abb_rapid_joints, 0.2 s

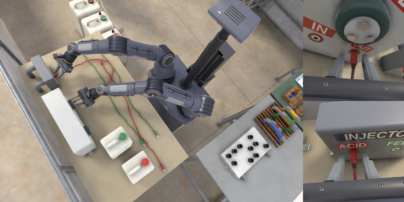R joints 8 55 -50 69 88 42 87, 666 -508 72, 73 1 -68, 2 -100 0, 34. L joints -49 87 -20 45 116 -18 117, 670 -287 68, 79 -32 -52, -1 -87 50, 34. Torso joints 522. Base. Camera 650 204 1238, -31 -19 -93, -80 58 15
T_ROB_R: MoveAbsJ [8.0,54.8,-50.4,68.5,87.5,41.8,87.1], vmax, fine, tool0;
T_ROB_R: g_MoveTo 34.3;
T_ROB_L: MoveAbsJ [-48.9,86.7,-19.9,45.3,115.7,-17.6,116.6], vmax, fine, tool0;
T_ROB_L: g_MoveTo 33.9;
Set_torso [521.8];
Set_base [0.0,0.0,0.0];

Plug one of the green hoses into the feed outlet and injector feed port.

T_ROB_R: MoveAbsJ [6.0,50.8,-51.7,72.6,86.0,41.9,87.4], vmax, fine, tool0;
T_ROB_L: MoveAbsJ [-52.7,82.2,-23.2,52.9,114.5,-16.4,121.5], vmax, fine, tool0;
Set_base [0.1,0.0,0.0];
